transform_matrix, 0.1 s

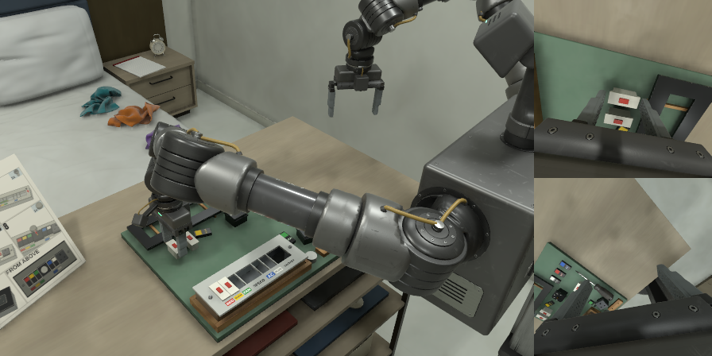R 510 -189 251, 0 0 -100, -62 -78 0, 110. L 620 341 49, 0 0 -100, 100 -7 0, 58. Base. Camera -124 779 848, 57 -58 -59, -71 -70 0
right matrix: 0.783 -0.622 0.000 0.510 -0.622 -0.783 0.004 -0.189 -0.002 -0.003 -1.000 0.251; gripper: 0.110
left matrix: 0.072 0.997 -0.002 0.620 0.997 -0.072 -0.002 0.341 -0.002 -0.002 -1.000 0.049; gripper: 0.058
base: 0.000 0.000 0.000

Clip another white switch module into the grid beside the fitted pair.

right matrix: 0.783 -0.622 0.000 0.510 -0.622 -0.783 0.004 -0.189 -0.003 -0.003 -1.000 0.251
left matrix: 0.072 0.997 -0.002 0.621 0.997 -0.072 -0.002 0.341 -0.002 -0.002 -1.000 0.049; gripper: 0.018
